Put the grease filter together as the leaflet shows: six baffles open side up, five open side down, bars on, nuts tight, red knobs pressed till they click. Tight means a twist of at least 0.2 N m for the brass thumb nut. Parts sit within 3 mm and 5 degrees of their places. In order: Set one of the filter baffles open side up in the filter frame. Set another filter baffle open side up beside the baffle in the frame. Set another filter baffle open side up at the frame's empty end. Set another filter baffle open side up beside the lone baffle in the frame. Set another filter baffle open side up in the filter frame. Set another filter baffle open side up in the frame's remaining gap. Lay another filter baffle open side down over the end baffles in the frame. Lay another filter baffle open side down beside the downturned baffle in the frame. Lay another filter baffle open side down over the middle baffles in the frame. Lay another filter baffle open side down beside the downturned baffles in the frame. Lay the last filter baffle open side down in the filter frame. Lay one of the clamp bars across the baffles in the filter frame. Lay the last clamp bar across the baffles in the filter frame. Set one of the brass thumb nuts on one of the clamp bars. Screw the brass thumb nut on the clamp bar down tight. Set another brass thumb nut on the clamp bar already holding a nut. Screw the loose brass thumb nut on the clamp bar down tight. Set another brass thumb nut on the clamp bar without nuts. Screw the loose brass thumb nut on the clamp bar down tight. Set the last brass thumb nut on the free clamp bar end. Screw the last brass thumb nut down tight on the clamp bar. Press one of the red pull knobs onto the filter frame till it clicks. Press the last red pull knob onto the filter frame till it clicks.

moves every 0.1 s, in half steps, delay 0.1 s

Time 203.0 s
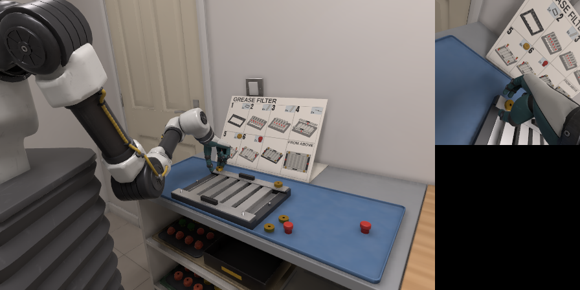C517 R491597487500600500565500576035t515521624i524572625m506572625r490540563l479539559e448564393

R541496442r500500502
R567498456
R559500503i499499500m499493498
R518498547i498496499
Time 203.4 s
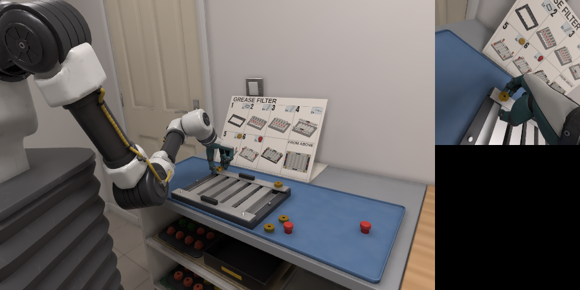C517 R499597480500600500564500576036t515521624i525573626m507573626r490540565l479539559e457564388

R466494565m499500500
R435496539m500501500
R431494496t508506500i501500500
R473496453
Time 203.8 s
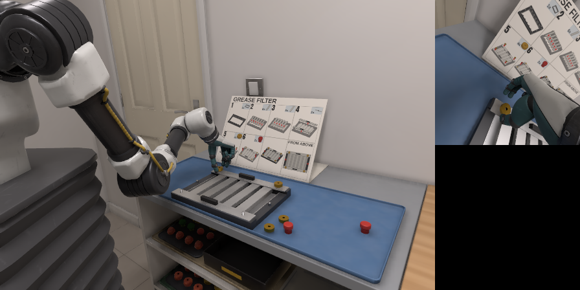C517 R493597489500600500564500576037t513519624i523571625m506572625r490540565l479539559e449564395

R535498431t501502500
R567496453
R559500503i499499500m499493499
R518498547i498496500
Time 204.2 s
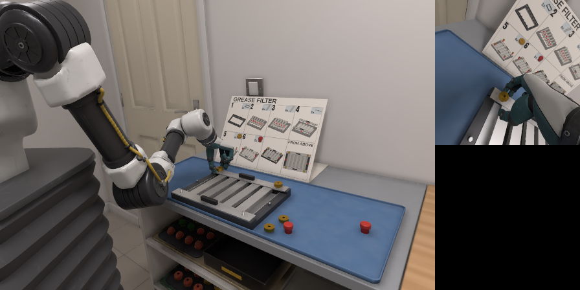C517 R499597480500600500564500576036t516522624i525573625m507573625r490540565l479539559e457564388

R466494565m500499500
R435496539
R429494497
R473496456t505506500
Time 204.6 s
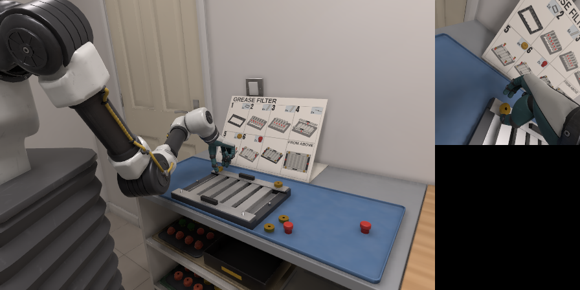C517 R493597489500600500564500577037t513520624i523572625m507571625r490540565l479539559e449563395

R535498431t501501500
R568498452
R561500502i500499500
R518498547
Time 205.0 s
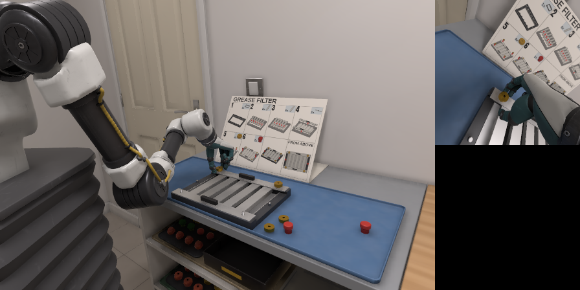C517 R499597480500600500564500576035t516522624i524573626m507572625r490540565l479539559e457564388

R465494566
R433496538
R429494497
R475496455t505506500
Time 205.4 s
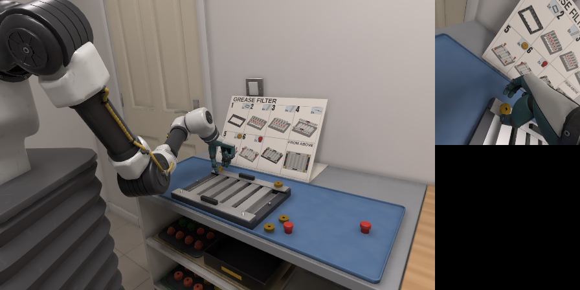C517 R491597488500600500564500576036t514520624i523572626m507572625r490540565l479539559e449563395

R535498431t501502500
R567496453
R561500502
R517498545
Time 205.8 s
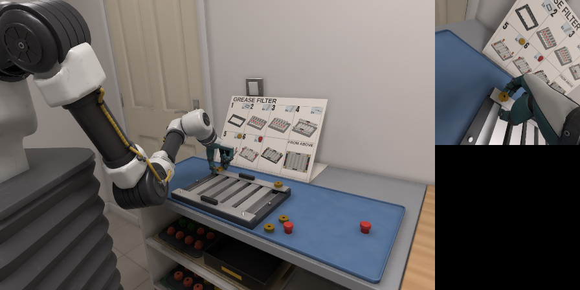C517 R499597480500600500564500576035t515522624i524573626m507572625r490540565l479539559e457564388

R465494564
R433494541
R431494498
R475498455t505506500
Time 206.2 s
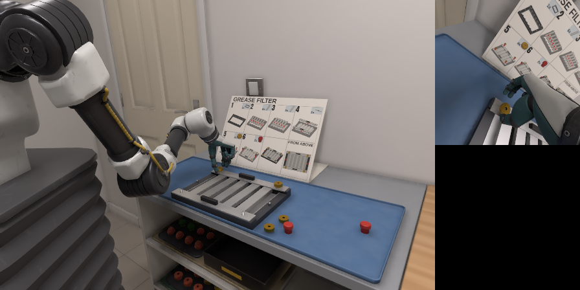C517 R493597489500600500564500577037t513520625i524572626m507572625r490540565l479539559e449563395

R535498431t501501500
R567496453
R559500503
R532498533
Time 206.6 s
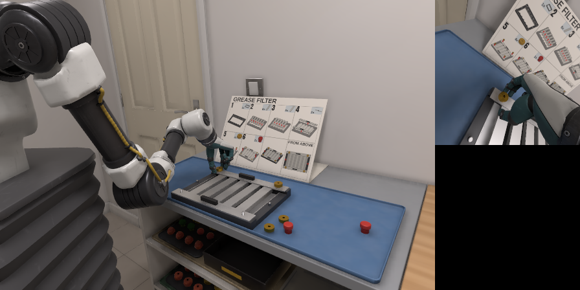C517 R499597480500600500564500576035t516522625i524573626m507572625r490540565l479539559e457564388

R510494527
hold
hold
hold
